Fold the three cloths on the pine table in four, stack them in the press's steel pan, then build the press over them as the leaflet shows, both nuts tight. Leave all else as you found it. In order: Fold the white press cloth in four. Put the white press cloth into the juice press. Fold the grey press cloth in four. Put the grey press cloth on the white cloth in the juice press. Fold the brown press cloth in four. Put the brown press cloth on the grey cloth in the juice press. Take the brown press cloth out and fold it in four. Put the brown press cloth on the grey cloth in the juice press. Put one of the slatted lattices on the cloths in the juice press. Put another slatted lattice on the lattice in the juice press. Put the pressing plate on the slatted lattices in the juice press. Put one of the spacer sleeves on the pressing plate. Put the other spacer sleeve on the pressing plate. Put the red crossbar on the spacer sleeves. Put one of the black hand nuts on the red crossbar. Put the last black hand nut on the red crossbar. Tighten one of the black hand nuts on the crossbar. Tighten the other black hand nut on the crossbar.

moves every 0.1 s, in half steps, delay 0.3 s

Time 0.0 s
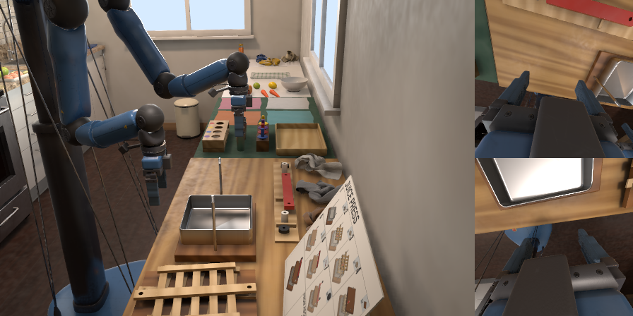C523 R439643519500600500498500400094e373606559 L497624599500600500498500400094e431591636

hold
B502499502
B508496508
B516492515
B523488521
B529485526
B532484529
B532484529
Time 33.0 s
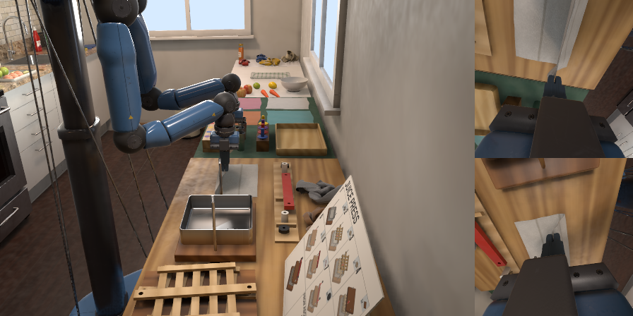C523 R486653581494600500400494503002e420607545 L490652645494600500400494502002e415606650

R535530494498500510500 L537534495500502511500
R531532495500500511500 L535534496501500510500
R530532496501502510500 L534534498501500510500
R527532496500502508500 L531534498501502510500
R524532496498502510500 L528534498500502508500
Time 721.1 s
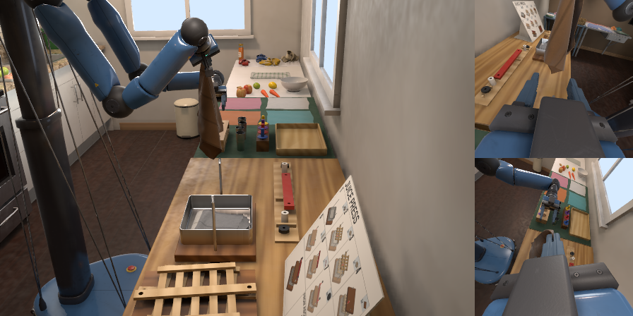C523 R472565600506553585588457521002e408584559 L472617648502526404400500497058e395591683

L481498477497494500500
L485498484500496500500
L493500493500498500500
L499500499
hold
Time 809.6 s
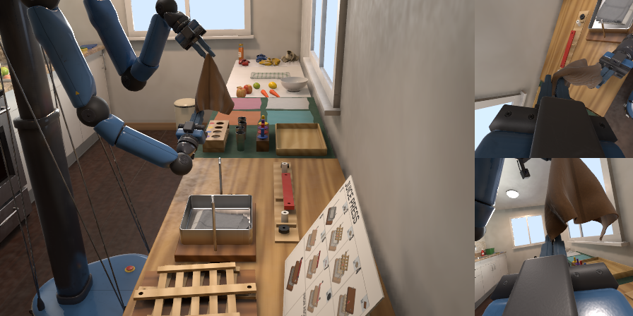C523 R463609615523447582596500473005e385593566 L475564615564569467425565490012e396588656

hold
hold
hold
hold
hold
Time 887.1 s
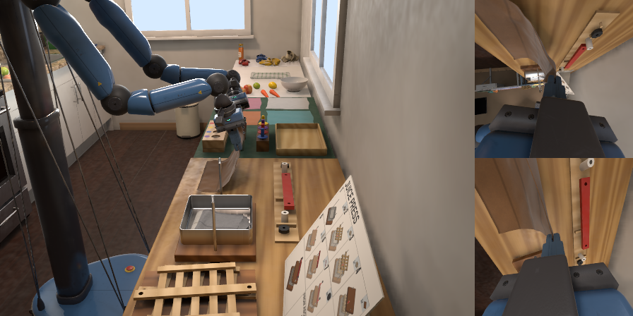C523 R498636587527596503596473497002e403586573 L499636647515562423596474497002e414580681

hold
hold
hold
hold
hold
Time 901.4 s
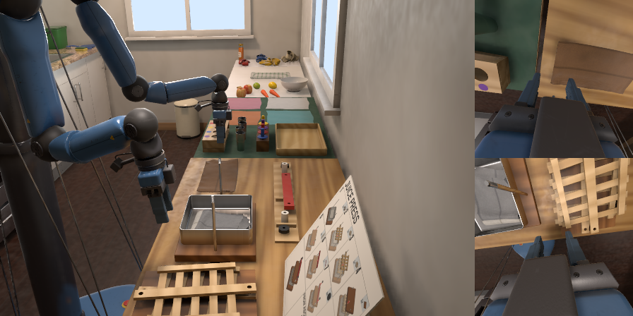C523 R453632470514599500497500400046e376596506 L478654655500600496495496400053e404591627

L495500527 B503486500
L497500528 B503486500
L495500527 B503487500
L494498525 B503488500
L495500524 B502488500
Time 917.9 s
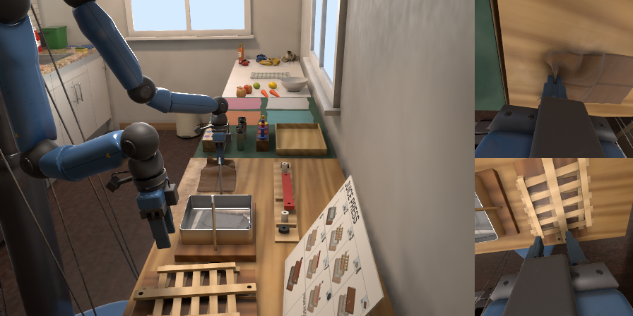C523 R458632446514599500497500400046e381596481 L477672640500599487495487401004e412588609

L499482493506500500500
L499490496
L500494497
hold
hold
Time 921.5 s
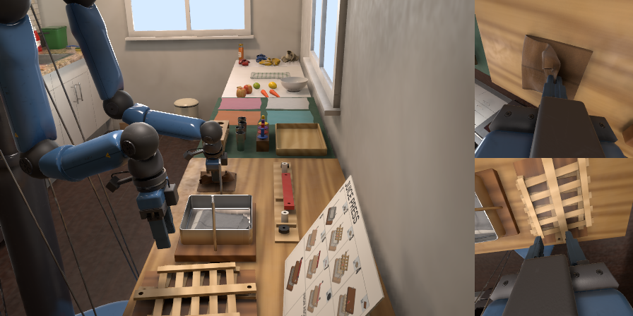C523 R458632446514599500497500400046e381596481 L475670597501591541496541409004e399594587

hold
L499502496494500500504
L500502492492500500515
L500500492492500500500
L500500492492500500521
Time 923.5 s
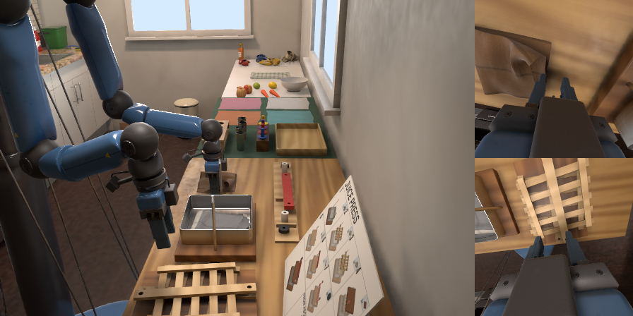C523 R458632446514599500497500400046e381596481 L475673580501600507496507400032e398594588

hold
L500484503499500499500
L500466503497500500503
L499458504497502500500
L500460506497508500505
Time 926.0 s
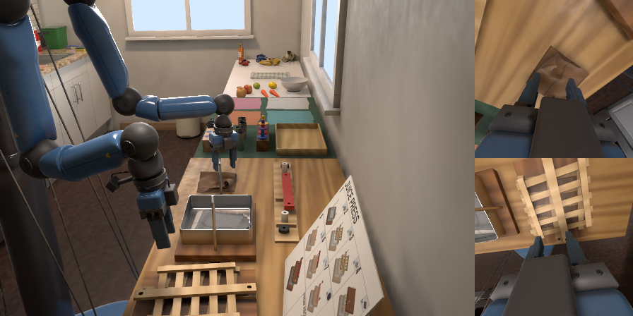C523 R458632446514599500497500400046e381596481 L483658596497600499407497463054e405593592

L512504516500530503500
L510506513500526503500
L508506509499522501500
L507504507500516500503
hold
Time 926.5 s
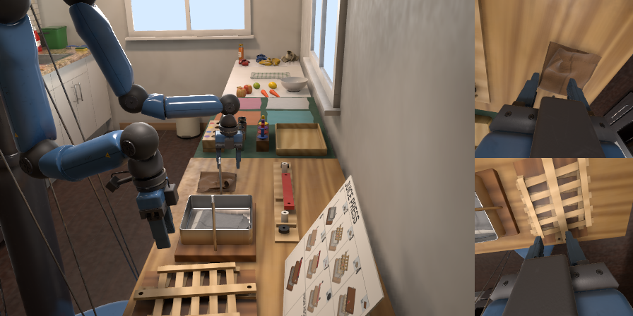C523 R458632446514599500497500400046e381596481 L487660601495600500400495497058e411591593

L500500503500502500500
hold
L500498500
hold
hold
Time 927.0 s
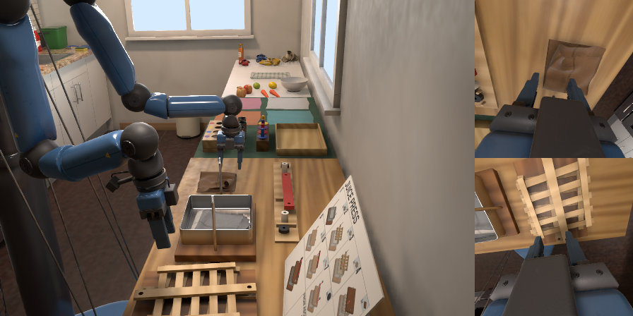C523 R458632446514599500497500400046e381596481 L488660602495600500400495504061e412590594

hold
L500512500
L499526501500500500503
L500534503
L501540504500498500500
L503538503
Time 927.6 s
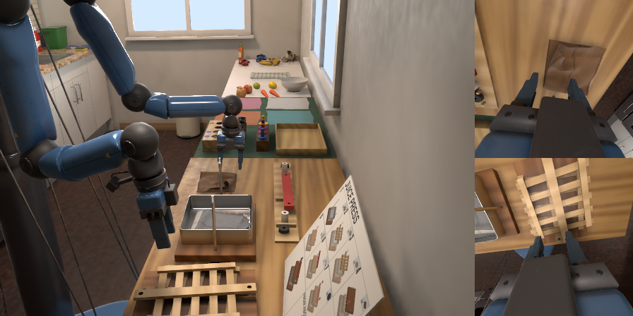C523 R458632446514599500497500400046e381596481 L488661602495600500400495504061e413590594

L500532500
L500526500
L500522500
L500514500
L499508499
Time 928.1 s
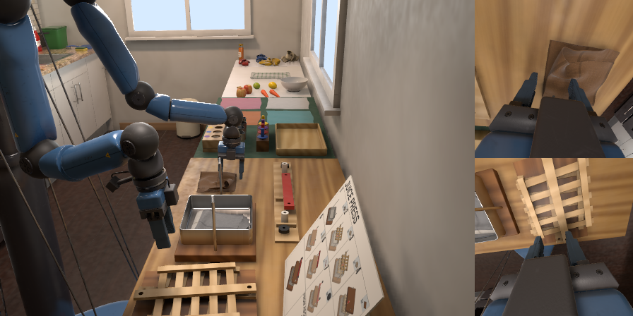C523 R458632446514599500497500400046e381596481 L488671603494600500400494503064e416589594

L500508500
L500510500
hold
L497502500500500500494
L496504501
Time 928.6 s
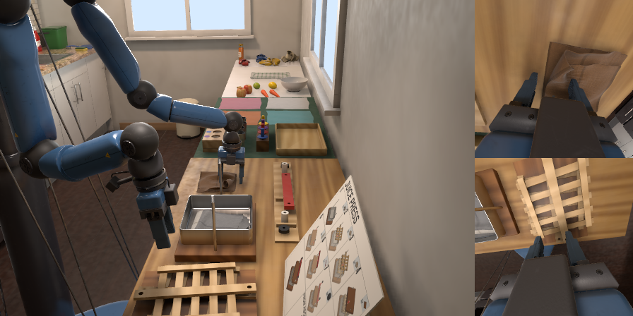C523 R458632446514599500497500400046e381596481 L488676602494600500400494504064e417588594

L493504501500500503486
L489502500
L489502500500500503492
L490504501
L492504500501500501492
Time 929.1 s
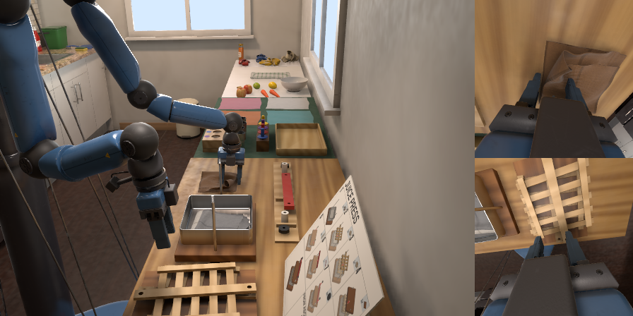C523 R458632446514599500497500400046e381596481 L488676603494600500400494504050e417588594

L489504500500500503500
L490504501500500503493
L490504501500500506500
L490504501500500506494
L489504500500500506500
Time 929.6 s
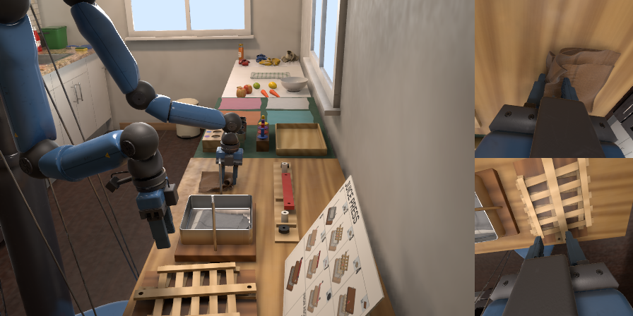C523 R458632446514599500497500400046e381596481 L486676602492600500400492504035e416588594

L489504500500500506494
L490504501500500506500
L490504501500500506494
L490504501501500507500
L492504500501500507494
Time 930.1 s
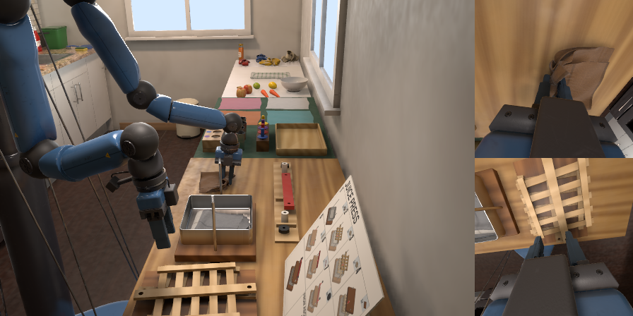C523 R458632446514599500497500400046e381596481 L483676603487599500401487504017e417588594

L492504500500500506494
L492504500
hold
L494504500500500500500
hold
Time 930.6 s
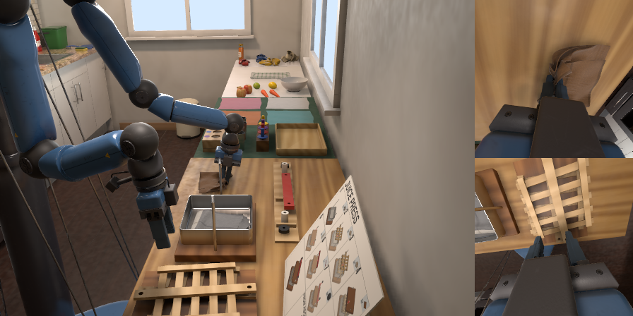C523 R458632446514599500497500400046e381596481 L482676603483598501402483504008e419587595

hold
hold
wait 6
L497498500499500499500
L497492500
L497484500500500497500
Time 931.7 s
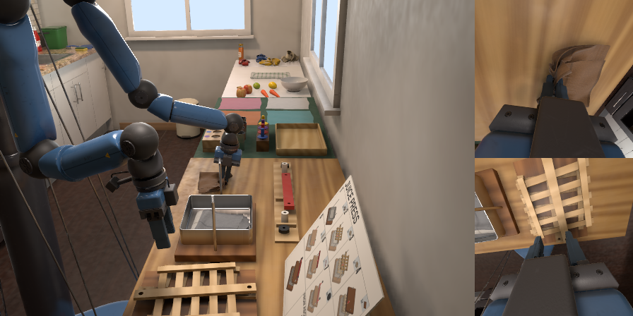C523 R458632446514599500497500400046e381596481 L482676603483599501402483504007e418588594

L497478500500500494500
L497476500500500494500
L497474500499500493500
L496472501499500493500
L494474500500500494500
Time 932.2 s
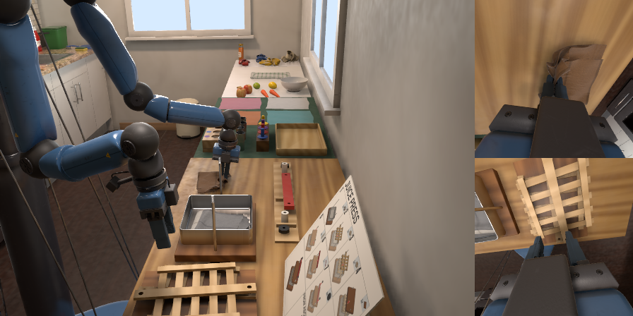C523 R458632446514599500497500400046e381596481 L481672603486599500401486504006e414589594

L494474500500500494500
L492474500500500494500
L492476500500500494500
L490480501500500494500
L493486501
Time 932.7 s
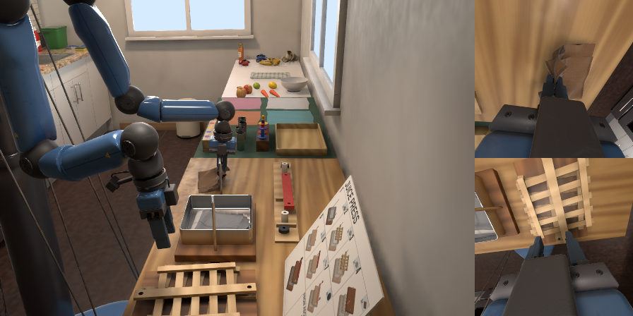C523 R458631446514599500497500400046e381596481 L480665603493600500400493504006e407592593

L494490500500500497500
hold
hold
hold
hold
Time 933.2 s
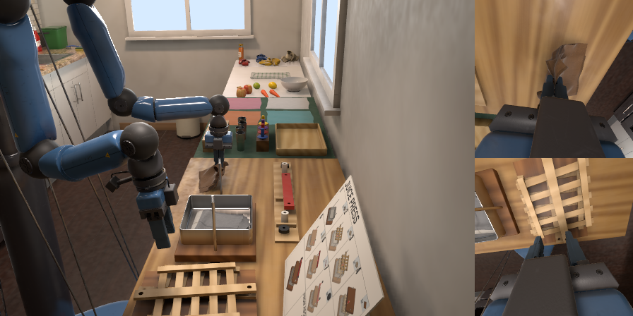C523 R458631446514599500497500400046e381596481 L478660603497600500400497504006e401594593

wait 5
L497492500
L492484500500500497500
L487478501499500496500
L486474500499500496500
L483470500500500494500
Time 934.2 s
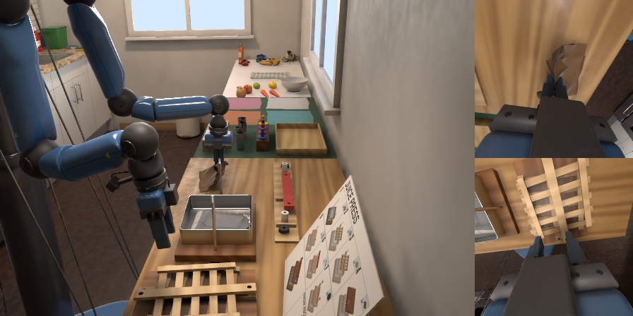C523 R458632446514599500497500400046e381596481 L478660603497600500400497504006e401594593

L483468500500500494500
L483468500500500494500
L483470500500500494500
L482470498499500493500
L482470495499500493500
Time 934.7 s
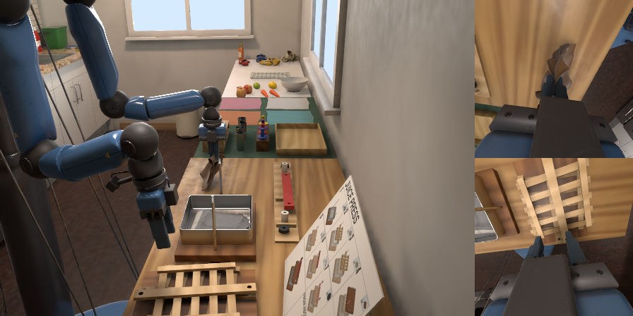C523 R458631446514599500497500400046e381596481 L473651603502600500400502504006e392595592

L480470494499500493500
L482470493499500493500
L483474491497500494500
L486478491497500494500
L489482494499500496500
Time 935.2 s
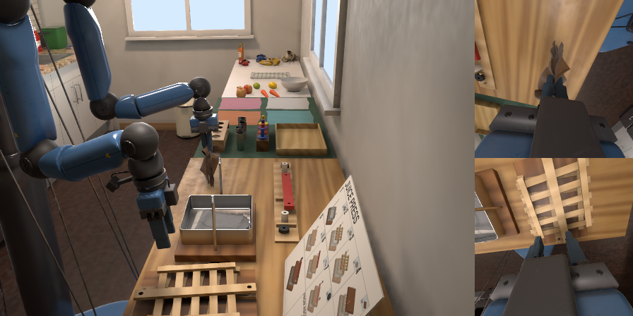C523 R458632446514599500497500400046e381596481 L469644602509600499400509504006e385596591

L490488496500500497500
L494494497
hold
hold
hold
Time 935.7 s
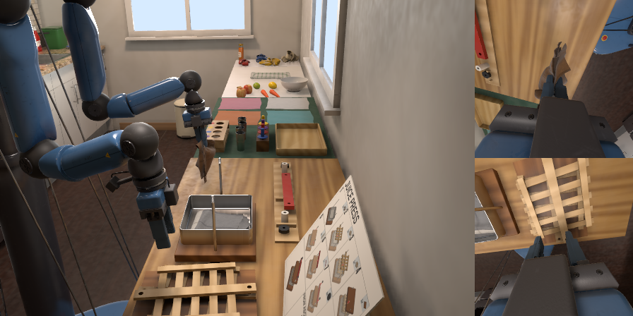C523 R458632446514599500497500400046e381596481 L465638600513599498401513504006e379596590

hold
hold
hold
hold
hold
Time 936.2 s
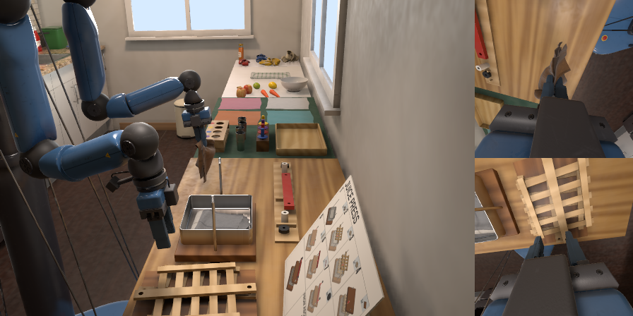C523 R458632446514599500497500400046e381596481 L465638600513599498401513504006e379596590

hold
hold
hold
hold
hold
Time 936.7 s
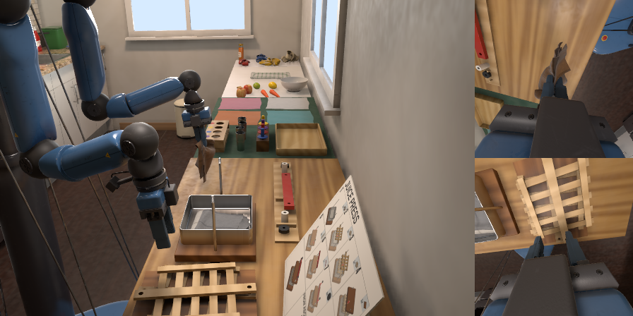C523 R458632446514599500497500400046e381596481 L465638600513599498401513504006e379596590

hold
L496494493499500499500
L492490486
L488486479499500496500
L485484470
L482482464497500497500
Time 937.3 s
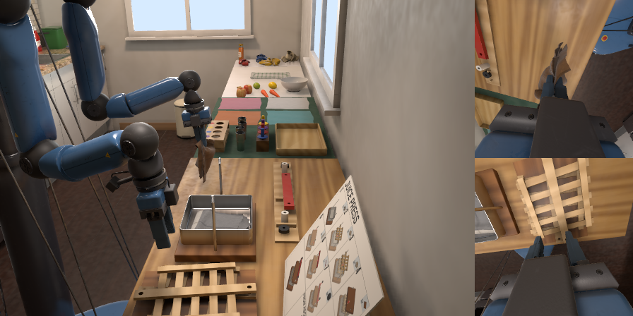C523 R458632446514599500497500400046e381596481 L464637599514599497401514503006e378596590

L482482461497500497500
L482482459497498497500
L482484456497498497500
L482486456497500497500
L482486456497500494500
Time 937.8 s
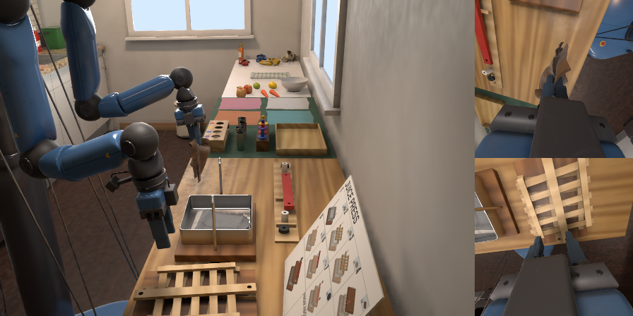C523 R458632446514599500497500400046e381596481 L460633591517598496402517503006e373596590

L482488453
L483490450497500497500
L483490447497500497500
L480492444497502497500
L480492442497502497500
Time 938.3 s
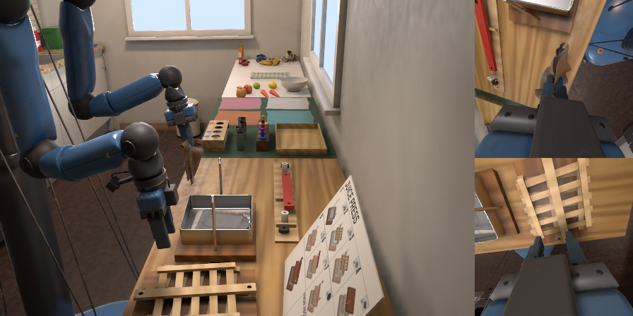C523 R458632446514599500497500400046e381596481 L455629578521598495402521502006e368595592

L481492440497500497500
L483494439497500497500
L486494439497500497500
L490496440
L493498440499500499500
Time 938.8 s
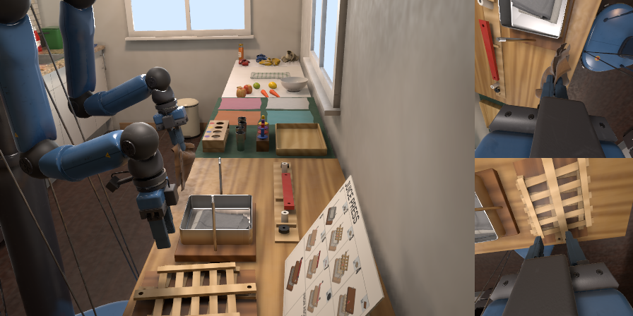C523 R458632446514599500497500400046e381596481 L450627561524597493403524502006e367595597

L494500439
L494502439500500500500
L495502441501500501500
L495502441
L497504442
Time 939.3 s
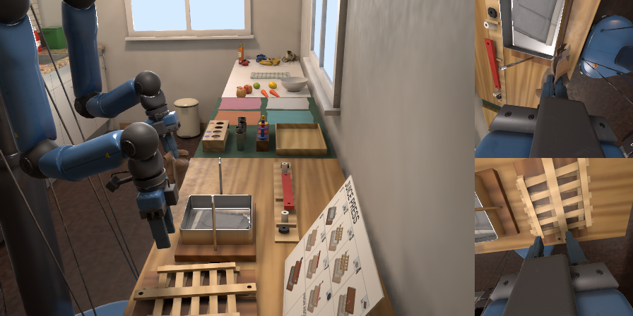C523 R458632446514599500497500400046e381596481 L447626544526596493403526501006e375596595

L497504445500500503500
L497506450
L498508458503502503500
L499514462503500503500
L503522466504500504500
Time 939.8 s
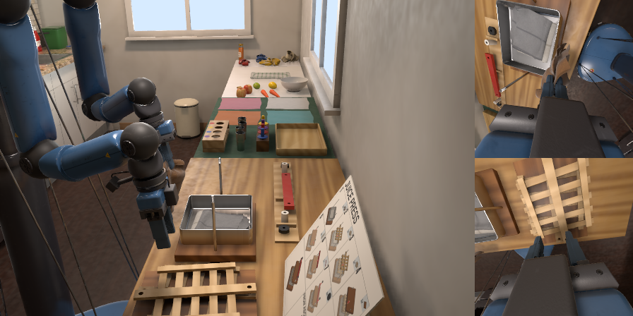C523 R458632446514599500497500400046e381596481 L447627529524597494403525501006e381596589

L506524477504500504500
L510524487503500506500
L519524493501500504500
L527520499501500504500
L531514501501500504500
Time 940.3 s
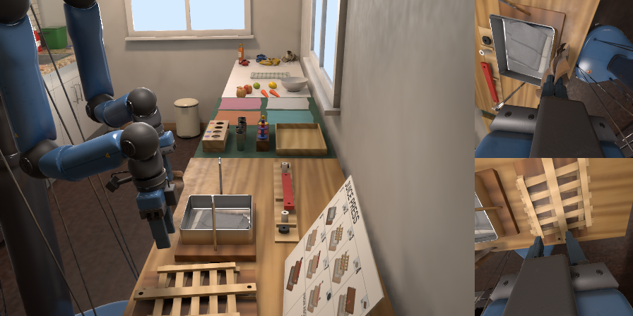C523 R458632446514599500497500400046e381596481 L447633519521598498402521502006e388595581

L531508501
L533506499501500501500
L534502498
L533502499500500503500
L534502501
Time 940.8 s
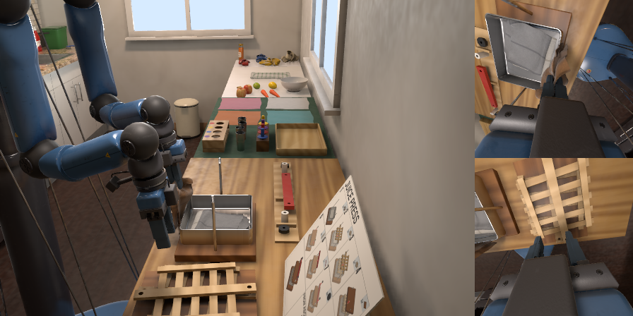C523 R458632446514599500497500400046e381596481 L454637519517598499402517503006e392594577

L535504499
L534504498
L530506499
L525506500
L520504500
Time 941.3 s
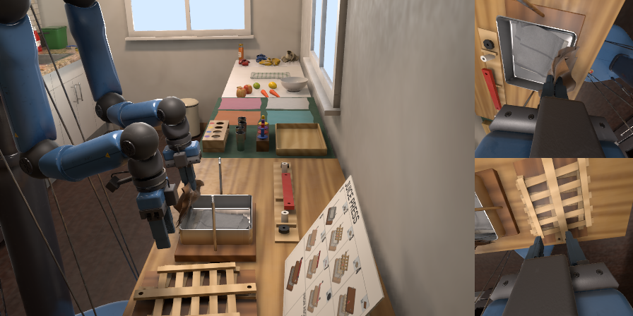C523 R458632446514599500497500400046e381596481 L464638518515599499401515502006e398593573

L514502500
L506502500
hold
hold
hold
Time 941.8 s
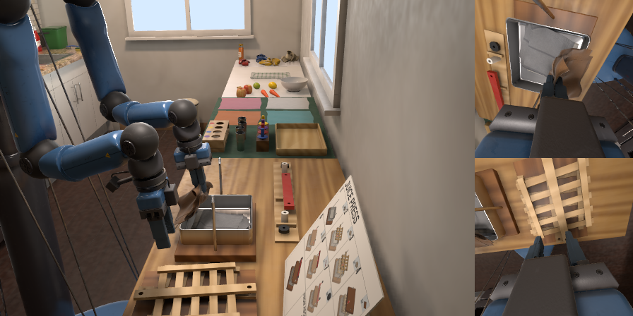C523 R458632446514599500497500400046e381596481 L470640518515599499401515502006e402591571

L506502500
L514504500
L523506500503500500500
L527508499
L528512498
L527514499501500499500
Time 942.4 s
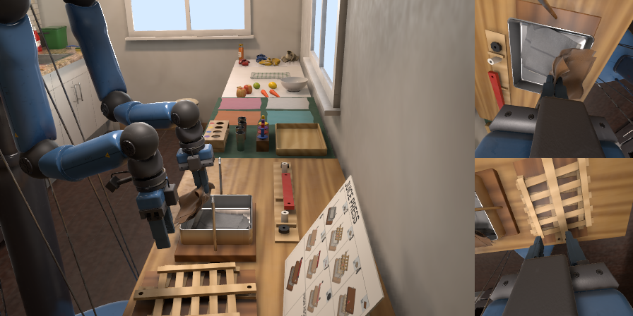C523 R458631446514599500497500400046e381596481 L473641518515599500401515502006e403591571

L527514499
L527516499501500499500
L527518499503500497500
L525520500
L524522499500500497500
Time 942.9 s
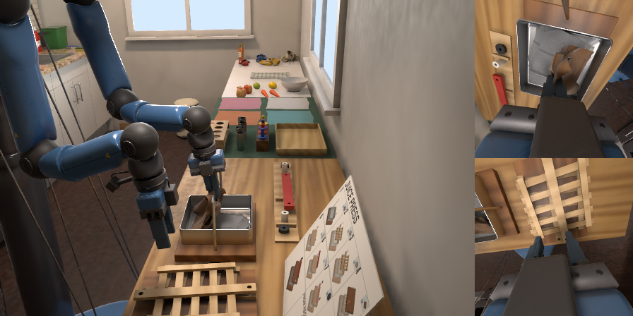C523 R458632446514599500497500400046e381596481 L481645518516599502401516503006e409588567

L521524499501500496500
L521524499
L520524500501500499500
L517526500501500499500
L516528499501500496500
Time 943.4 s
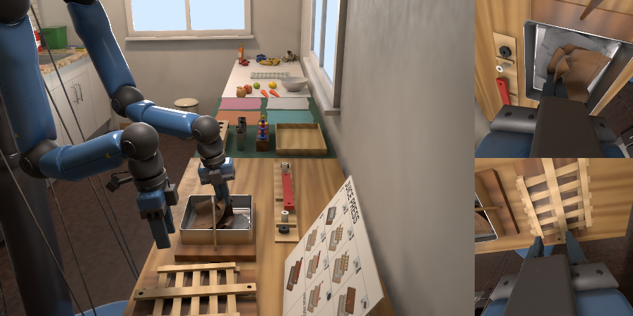C523 R458632446514599500497500400046e381596481 L487651518518598503402518503006e413586565

L511526500
L508522500500500497500
L506516500
L504512499
L503506500
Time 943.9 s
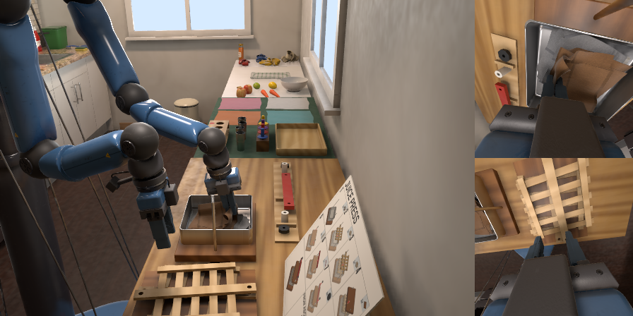C523 R458632446514599500497500400046e381596481 L492659518520598505402520503006e418583562

hold
hold
hold
L500504500
L501508499500500500503
L503506500
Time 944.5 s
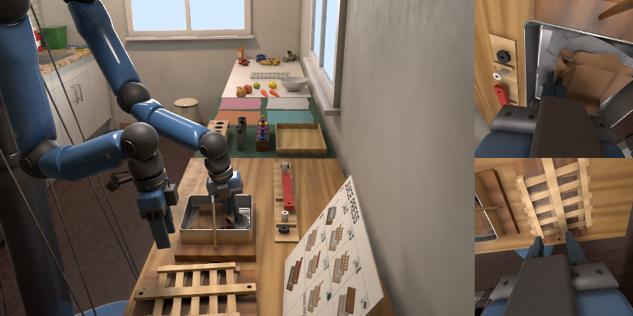C523 R458632446514599500497500400046e381596481 L492661518521598505402520503006e419582561

L503504500500500500513
L506504500
L507502499
L508500500500500497500
L514500500500500497497
